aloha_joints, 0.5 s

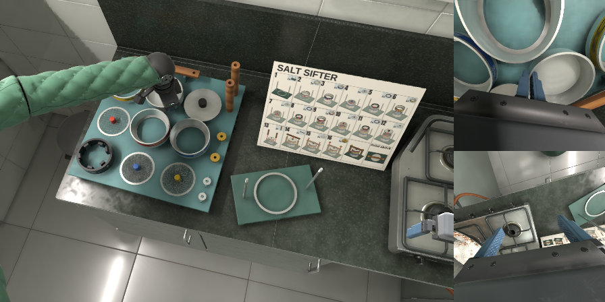R joints 102 82 -102 131 -89 89 -131, 548 -424 304, 0 0 -100, 0 100 0, 110. L joints 88 46 -111 89 88 -67 -8, 842 316 79, 1 0 -100, 79 62 1, 5. Torso joints 803. Camera 333 3 1088, 37 9 -93, 24 -97 0
[1.542, 0.800, -1.946, 1.553, 1.542, -1.164, -0.142, 0.05, 1.777, 1.431, -1.779, 2.285, -1.557, 1.546, -2.290, 1.00, 0.803]

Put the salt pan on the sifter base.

[1.651, 0.815, -1.943, 1.646, 1.580, -1.248, -0.042, 0.00, 1.780, 1.433, -1.777, 2.286, -1.554, 1.550, -2.291, 1.00, 0.800]
